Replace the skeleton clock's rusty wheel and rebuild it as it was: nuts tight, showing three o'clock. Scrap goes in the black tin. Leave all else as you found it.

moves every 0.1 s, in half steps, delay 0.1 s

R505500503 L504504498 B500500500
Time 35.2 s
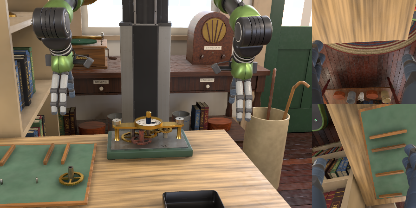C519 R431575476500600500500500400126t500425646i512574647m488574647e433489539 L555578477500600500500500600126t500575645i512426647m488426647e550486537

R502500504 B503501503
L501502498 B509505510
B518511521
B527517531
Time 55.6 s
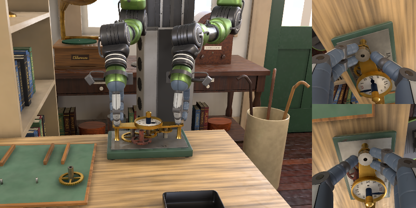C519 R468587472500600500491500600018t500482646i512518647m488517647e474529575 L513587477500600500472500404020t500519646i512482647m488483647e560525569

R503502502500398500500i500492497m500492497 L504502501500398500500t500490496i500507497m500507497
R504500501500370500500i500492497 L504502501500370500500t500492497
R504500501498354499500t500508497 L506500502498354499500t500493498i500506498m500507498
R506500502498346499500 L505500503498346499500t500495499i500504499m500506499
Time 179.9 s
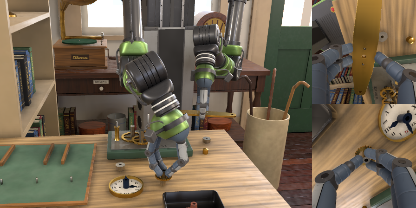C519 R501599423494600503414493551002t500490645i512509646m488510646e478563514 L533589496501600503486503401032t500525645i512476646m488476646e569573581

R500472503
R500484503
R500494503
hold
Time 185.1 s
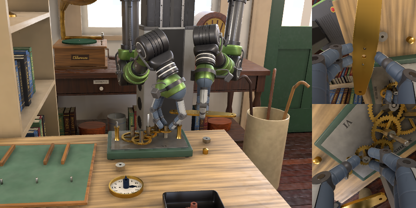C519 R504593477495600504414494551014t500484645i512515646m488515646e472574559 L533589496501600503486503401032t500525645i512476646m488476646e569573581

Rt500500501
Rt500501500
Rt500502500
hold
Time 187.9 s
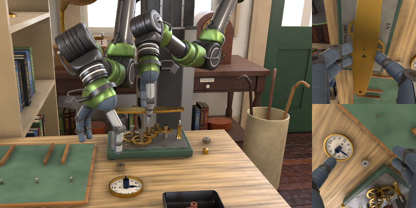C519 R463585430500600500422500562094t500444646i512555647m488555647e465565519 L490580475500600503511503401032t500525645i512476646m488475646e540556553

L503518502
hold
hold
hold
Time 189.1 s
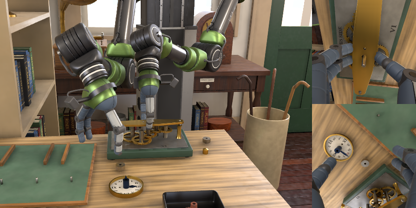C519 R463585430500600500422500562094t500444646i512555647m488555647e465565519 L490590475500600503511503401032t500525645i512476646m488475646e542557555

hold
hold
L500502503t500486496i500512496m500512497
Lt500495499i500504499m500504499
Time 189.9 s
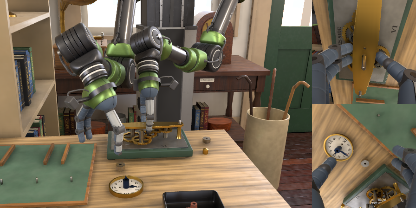C519 R463585430500600500422500562094t500444646i512555647m488555647e465565519 L490591475500600503511503401037t500528646i512473646m488473647e542558555

L503500502t500507500i500493500m500493500
hold
hold
hold
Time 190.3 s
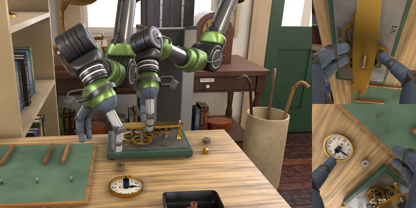C519 R463585430500600500422500562094t500444646i512555647m488555647e465565519 L490591475500600503511503401050t500534646i512467646m488467647e542558555

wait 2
L502474504
R504498501 L507444510
R516484494 L522414528
R534472483 L542406552497500500500
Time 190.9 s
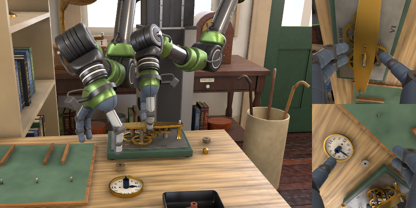C519 R463585430500600500422500562094t500444646i512555647m488555647e465565519 L491588475500600503511503401051t500535646i512466646m488466647e542557555

R566478463 L566424579
R589500451 L585452598497500500500
R585542453502500501500 L594480609
R564576465 L596502610498500499500
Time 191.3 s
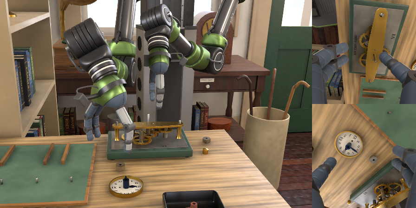C519 R471583425500600500422500562094t500444646i512555647m488555647e467563514 L499575485500600501511501401051t500535646i512466646m488466647e546562560

R536592481 L582526595498500499500
R516588494 L563548577
R504562501 L540562551
L523564529
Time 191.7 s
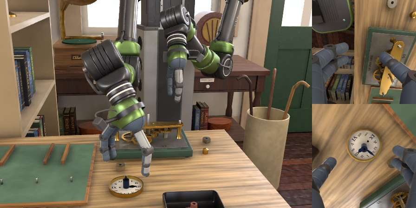C519 R479595421499600502422498562094t500444646i512555647m488555647e470563514 L512577500499600500511500401051t500535646i512466646m488466647e557569573

L512548514
R502504501 L505528506500500500500
L503512502
hold
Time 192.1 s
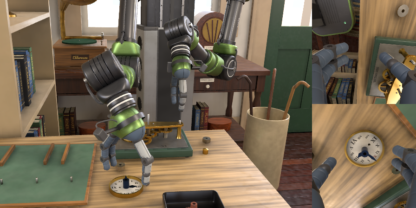C519 R479599420499600501422499562094t500444646i512555647m488555647e470563515 L515585504500600500511500401051t500535646i512466646m488466647e562572579

hold
hold
R500518503
R499536502
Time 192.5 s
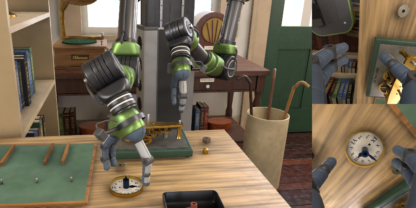C519 R479599420499600501422499562094t500444646i512555647m488555647e470563515 L515586504500600500511500401051t500535646i512466646m488466647e562572580

R500548503
R500544503
R500530503
R500516503
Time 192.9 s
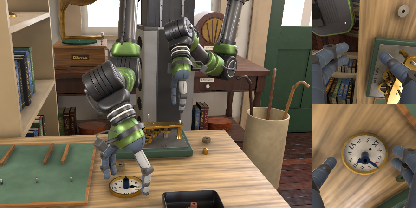C519 R479606420499600501422499562094t500444646i512555647m488555647e470564516 L515586504500600500511500401051t500535646i512466646m488466647e562572580

hold
Rt500504500i500496500m500496500
Rt500505500m500495500
Rt500505500i500496500m500495500
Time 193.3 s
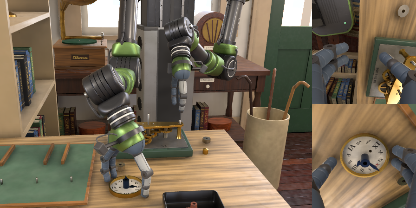C519 R479607420499600501422499562090t500446646i512553647m488553647e470564517 L515586504500600500511500401051t500535646i512466646m488466647e562572580

Rt500505500i500495500m500495500
Rt500505500i500495500m500495500
Rt500505500i500495500m500495500
Rt500505500i500495500m500495500
Rt500501500i500499500m500499500
Rt500505500i500497500m500497500
Rt500508500i500494500m500494500
Rt500509500m500493500
R500492503t500509500i500493500m500492500
R500482503i500492500
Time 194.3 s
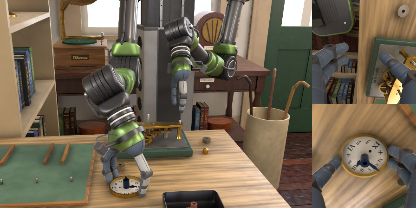C519 R479607420499600501422499562076t500453646i512547647m488546647e470564517 L515586504500600500511500401051t500535646i512466646m488466647e562572580

R500472503
R502466501
R502472501
hold
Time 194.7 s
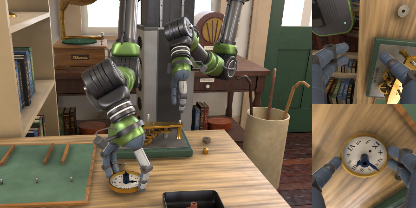C519 R479603420499600501422499562076t500453646i512546647m488546647e470564516 L515586504500600500511500401051t500535646i512466646m488466647e562572580

hold
hold
hold
R500474503 L508486489t500496500i500504500m500504500
R502446504 L515472472t500488500i500512500m500512500
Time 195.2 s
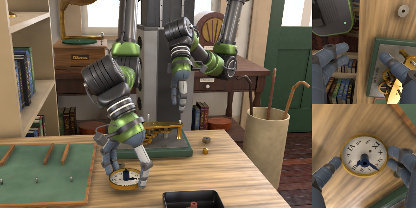C519 R479602420499600501422499562076t500453646i512546647m488546647e470564516 L515586504500600500511500401051t500535646i512466646m488466647e562572580

R503416507 L531470436500498500500t500488500m500512500
R503400512 L545482407502496501500t500489500i500512500m500512500
R505394523 L557494383503494500500t500495498i500504499m500504499
R509394539 L561502374503494500500t500497500i500502500m500503500
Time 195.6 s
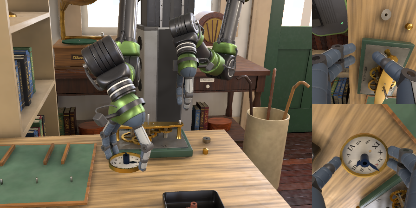C519 R479589421499600501422499562076t500453646i512546647m488546647e470563514 L520582493500600501512501401025t500521646i512479647m488479647e560570574

R514408559 L558516377503494500500t500495499i500503499m500503499
R519424580 L556534388t500489497i500509498m500509498
R523446598 L546562408502496501500t500498500i500501500m500502500
R525464609 L534582431t500503501i500499501m500499501
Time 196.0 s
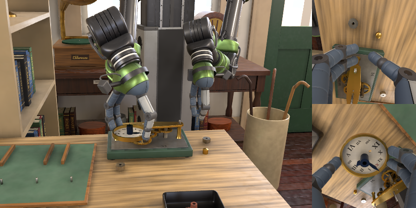C519 R481575430499600500422499562076t500453646i512546647m488546647e470563515 L529585474500600503515503401012t500514643i512485645m488485645e559566562

R526482615 L521590461t500506502
R527492617 L511584481
R527498617 L505558496
R527500617 L502532501m500499500
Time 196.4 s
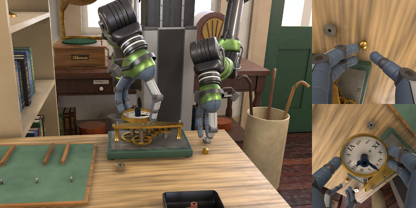C519 R485571448499600500422499562076t500453646i512546647m488546647e472568525 L532598466499600504516504401019t500519645i512482646m488483646e561565559

R527502617
R526504615503498500500
R524512603
R520520588
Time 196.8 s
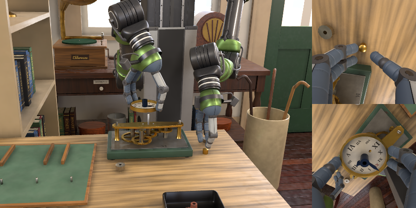C519 R489571466499600501421499562076t500453646i512546647m488546647e473572540 L532600466499600503516503401020t500519645i512482646m488482646e561566560

R514528559
R508530533
R502530514
R501526506
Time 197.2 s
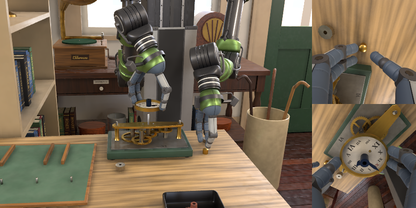C519 R491575475499600501421499562076t500453646i512546647m488546647e473574552 L532600467499600503516503401020t500519645i512482646m488482646e561566560

R500526503
R502524501
R502524501
R500522503
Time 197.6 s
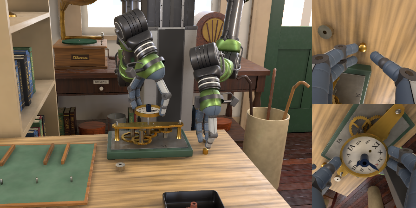C519 R491579475499600502421498562076t500453646i512546647m488546647e473574555 L532600466499600503516503401020t500519645i512482646m488482646e561566560

R500516503
hold
hold
hold
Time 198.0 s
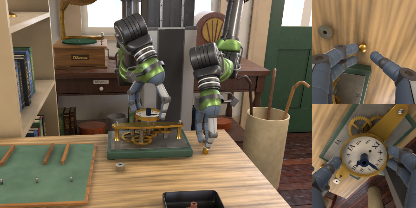C519 R491582475499600502421498562076t500453646i512546647m488546647e472574557 L532600466499600503516503401020t500519645i512482646m488482646e561566560

hold
R500512503
R500524503
R500532503
R502534504
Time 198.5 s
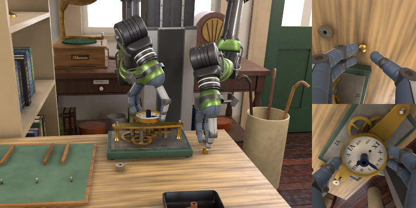C519 R491584475499600502421498562076t500453646i512546647m488546647e472574558 L532600466499600503516503401020t500519645i512482646m488482646e561566560

R502526504
R503518502
R502510501
R500506503
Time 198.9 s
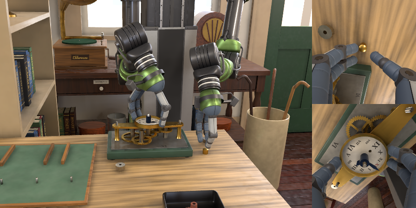C519 R491588475499600502421498562076t500453646i512546647m488546647e472574560 L532600466499600503516503401020t500519645i512482646m488482646e561566560

R500504503
Rt500507500i500495500m500494500
Rt500502500i500498500m500498500
Rt500499500i500501500m500501500
Rt500498500i500502500m500502500
Rt500497500i500503500m500503500
Rt500496500i500504500m500504500
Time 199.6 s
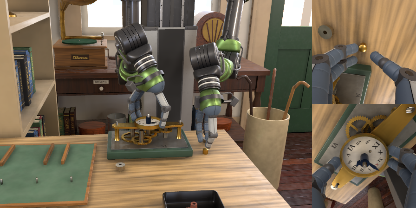C519 R491588475499600502421498562081t500451646i512549647m488548647e472574561 L532600466499600503516503401020t500519645i512482646m488482646e561566560

Rt500493500i500506500m500507500
hold
hold
Rm500501500
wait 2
L502516504
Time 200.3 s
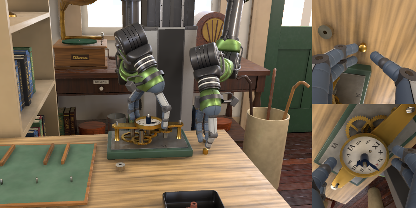C519 R491588475499600502421498562093t500444646i512554647m488555647e472574561 L532600466499600503516503401020t500519645i512482646m488482646e561566560

L502532504
L502542504
L502538504
L500526503
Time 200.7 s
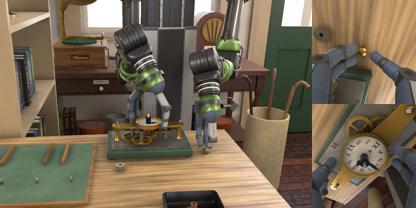C519 R491588475499600502421498562093t500444646i512554647m488555647e472574561 L532604467499600503516503401020t500519645i512482646m488482646e562566561

hold
hold
Lt500496500i500504500m500504500
Lt500495500m500505500
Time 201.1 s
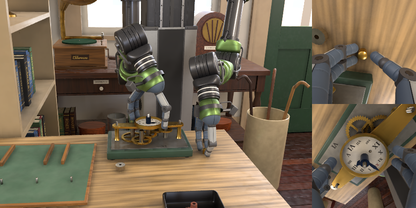C519 R491588475499600502421498562093t500444646i512554647m488555647e472574561 L532607467499600503516503401020t500519645i512482646m488482646e562566561

Li500505500
Lt500495500i500505500m500505500
Lt500495500i500505500m500505500
Lt500498500i500502500m500505500
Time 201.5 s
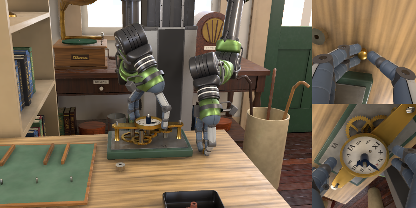C519 R491588475499600502421498562093t500444646i512554647m488555647e472574561 L532607467499600503516503401009t500513646i512487647m488488647e562566561

Lm500501500
Lt500496498i500504498m500502498
L502500501t500493497i500505498m500503498
L502494501
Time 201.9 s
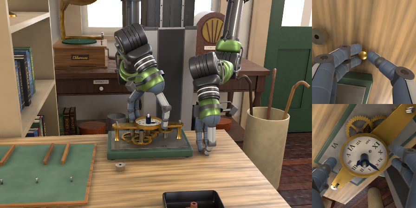C519 R491588475499600502421498562093t500444646i512554647m488555647e472574561 L532607467499600503516503401007t500513645i512488647m488489646e562566561

L502484501m500504499
L502474501t500495498
L500468503
L502474504
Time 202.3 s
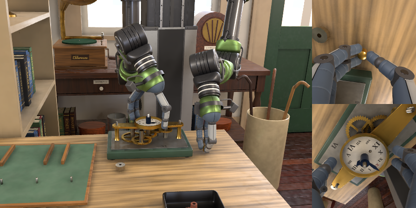C519 R491588475499600502421498562093t500444646i512554647m488555647e472574561 L532604467499600503516503401006t500512645i512488647m488489646e562566561

L500484503
hold
hold
hold
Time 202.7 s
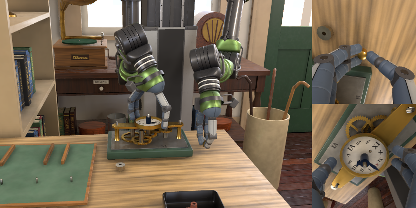C519 R491588475499600502421498562093t500444646i512554647m488555647e472574561 L532601467499600503516503401006t500512645i512488647m488489646e562566560

R499474502 L500472503
R492448497 L500440503
R467424484 L495400504
R440420467498500499500 L487378505
R407440451 L460372511
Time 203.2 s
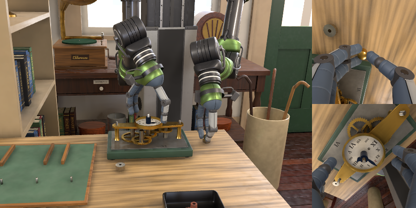C519 R489582474499600501421499562093t500444646i512554647m488555647e472574557 L532594467499600503516503401006t500512645i512488647m488489646e561565559

R388464440 L432382516
R379488435 L399410521501500498500
R381504437497500500500 L375438526
R398526447 L361466529
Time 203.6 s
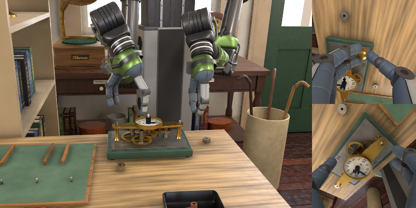C519 R474574465500600501421500562093t500444646i512554647m488555647e470573543 L524575468499600503516503401006t500512645i512488647m488489646e555561553

R420548460 L357486531
R450560477 L363502530
R475562490 L380514527500500500500
R492544497 L417524519
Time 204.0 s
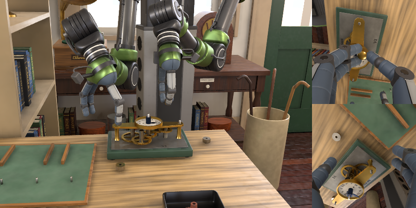C519 R459580457500600500421500562093t500444646i512554647m488555647e466572538 L501571472500600503516503401006t500512645i512488647m488489646e543555550

L455530512
L485532507
L498530503
L502528501
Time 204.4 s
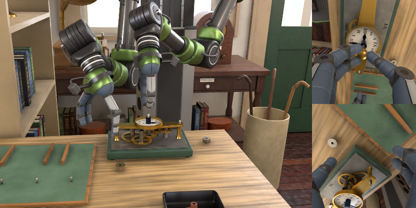C519 R458585457500600500421500562093t500444646i512554647m488555647e467572540 L490575474501600503516503401006t500512645i512488647m488489646e538554551

R500502503 L502526501
L500526503
L502524504
L500518503
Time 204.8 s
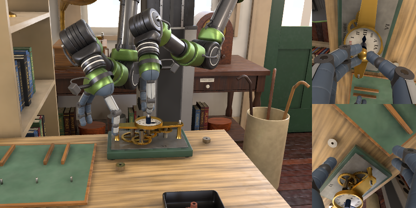C519 R458586457500600500421500562093t500444646i512554647m488555647e467572540 L490579474500600504516503401006t500512645i512488647m488489646e539555552

hold
hold
hold
hold
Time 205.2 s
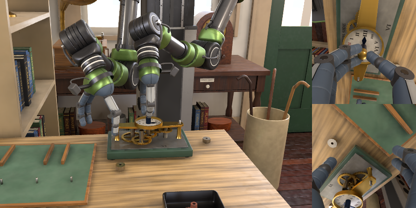C519 R458586457500600500421500562093t500444646i512554647m488555647e467572540 L490582474500600503516503401006t500512645i512488647m488489646e540555553

Lt500498499i500503499m500502499
L503502502t500501500i500501500m500501500
Lt500501500i500498500m500498500
Lt500502500i500497500m500497500
Lt500503500i500496500m500495500
